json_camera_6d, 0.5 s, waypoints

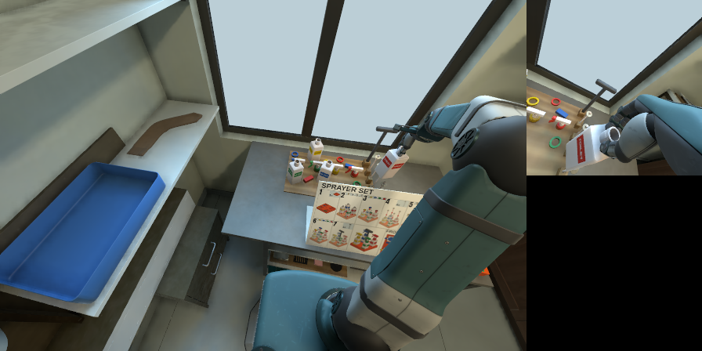R 523 -95 738, 0 61 79, 56 -66 50, 17, tips 15 29 124, 24 62 125, 6 61 126. Base. Camera 855, 0 -61 -79
{"arm": {"position": [0.523, -0.095, 0.738], "rotation": [-0.827, -0.445, 0.343, 0.562, -0.656, 0.504], "gripper": 0.017, "thumb": [0.015, 0.029, 0.124], "index": [0.024, 0.062, 0.125], "middle": [0.006, 0.061, 0.126]}, "base": [0.000, 0.000, 0.000]}

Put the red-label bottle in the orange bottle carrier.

{"arm": {"position": [0.653, -0.051, 0.676], "rotation": [-0.675, -0.583, 0.453, 0.738, -0.534, 0.412], "gripper": 0.002, "thumb": [0.016, 0.045, 0.120], "index": [0.023, 0.055, 0.124], "middle": [0.006, 0.053, 0.122]}, "base": [0.000, 0.000, 0.000]}
